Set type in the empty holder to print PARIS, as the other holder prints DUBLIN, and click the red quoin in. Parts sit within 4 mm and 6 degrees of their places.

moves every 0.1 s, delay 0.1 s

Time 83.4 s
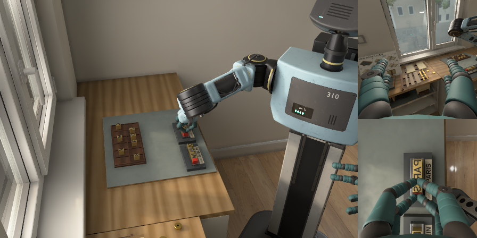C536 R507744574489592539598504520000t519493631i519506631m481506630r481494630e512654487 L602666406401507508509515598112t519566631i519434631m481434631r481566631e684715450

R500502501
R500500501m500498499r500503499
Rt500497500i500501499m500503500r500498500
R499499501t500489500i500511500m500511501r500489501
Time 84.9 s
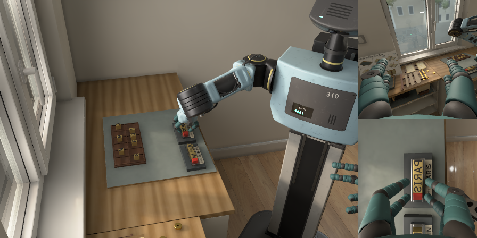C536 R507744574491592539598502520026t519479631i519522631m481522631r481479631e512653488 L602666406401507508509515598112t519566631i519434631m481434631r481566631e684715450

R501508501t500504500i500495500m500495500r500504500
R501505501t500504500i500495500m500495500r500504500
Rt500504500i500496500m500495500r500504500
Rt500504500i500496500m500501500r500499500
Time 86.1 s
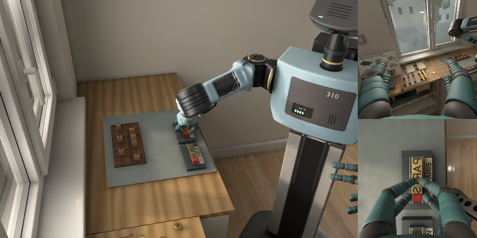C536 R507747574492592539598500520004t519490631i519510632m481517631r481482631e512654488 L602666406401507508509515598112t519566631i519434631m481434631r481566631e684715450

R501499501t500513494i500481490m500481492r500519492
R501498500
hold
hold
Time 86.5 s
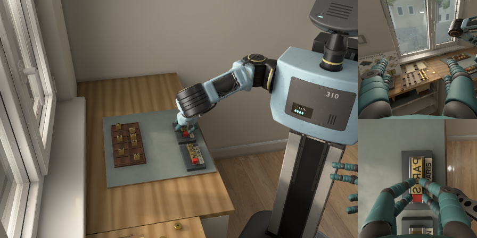C536 R507747574492592539598500520004t519490631i519510631m481516631r481483631e512654488 L602666407401507508509515598112t519566631i519434631m481434631r481566631e684715450

hold
hold
hold
R501498501
hold
hold
R501499500
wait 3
Rt500510495i500483491m500484493r500516493
Rt500496499i500499497m500497498r500503498
Rt500477501i500521501m500517501r500484501
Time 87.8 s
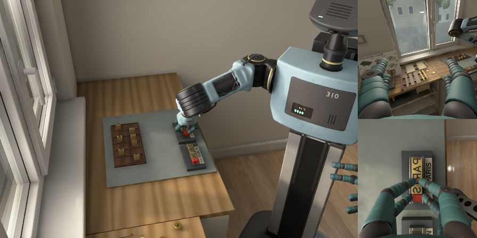C536 R507747574492592539598500520005t519489630i519510631m481516631r481482630e512654488 L602666407401507508509515598112t519566631i519434631m481434631r481566631e684715450

Rt500469501i500533501m500526501r500475501
Rt500474500i500531501m500526500r500475500
Rm500516499r500485499
Rm500507499r500494499
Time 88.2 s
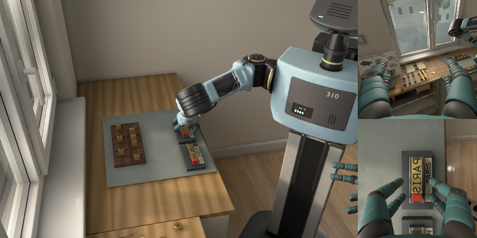C536 R507746574492592539598500520062t519460631i519538632m481539632r481460631e512654488 L602666406401507508509515598112t519566631i519434631m481434631r481566631e684715450

Ri500503499m500502500
R501499501
R501497501
R501493501
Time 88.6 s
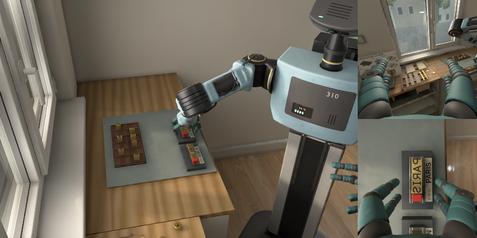C536 R507746574492592539598500520069t519457631i519543631m481543631r481457631e512654488 L602666406401507508509515598112t519566631i519434631m481434631r481566631e684715450

R501489501
R499484500
R496479498
R492474495
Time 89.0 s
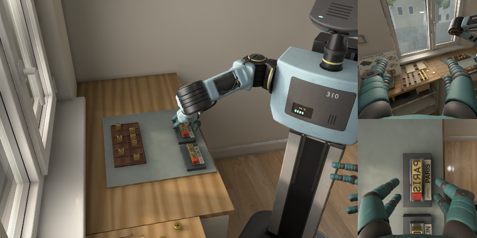C536 R506741573492592539598500520069t519457631i519543631m481543631r481457631e512650488 L602666406401507508509515598112t519566631i519434631m481434631r481566631e684715450

R487471492
R483470489
R479471486
R477473485
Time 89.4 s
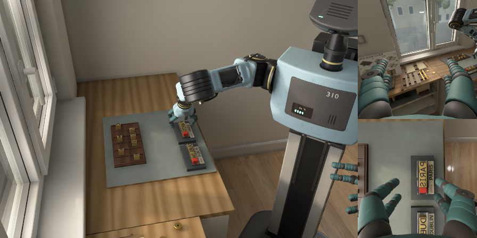C536 R500730569492592539598500520069t519457631i519543631m481543631r481457631e515638486 L602666406401507508509515598112t519566631i519434631m481434631r481566631e684715450

R477476486
R480481488
R484487490
R490492493
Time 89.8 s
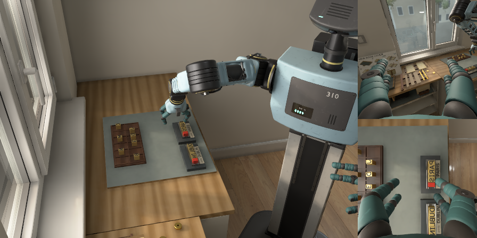C536 R493724565492592539598500520069t519457631i519543631m481543631r481457631e519631484 L602666406401507508509515598112t519566631i519434631m481434631r481566631e684715450

hold
hold
hold
hold
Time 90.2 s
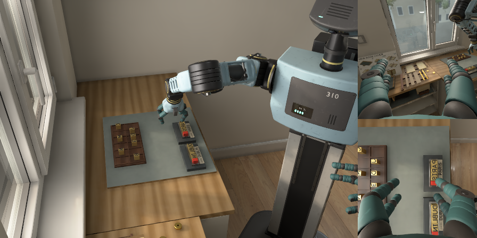C536 R492724564492592539598500520069t519457631i519543631m481543631r481457631e520631483 L602666406401507508509515598112t519566631i519434631m481434631r481566631e684715450

hold
hold
hold
hold
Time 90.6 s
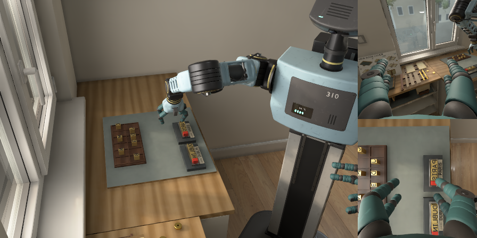C536 R492724564492592539598500520069t519457631i519543631m481543631r481457631e520631483 L602666406401507508509515598112t519566631i519434631m481434631r481566631e684715450

hold
hold
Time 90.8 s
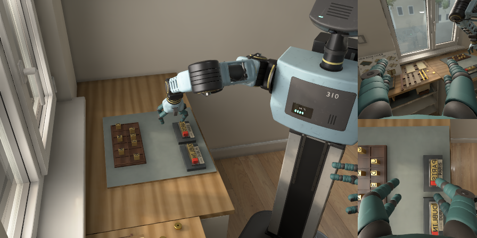C536 R492724564492592539598500520069t519457631i519543631m481543631r481457631e520631483 L602666406401507508509515598112t519566631i519434631m481434631r481566631e684715450

hold
hold
hold
hold
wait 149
done
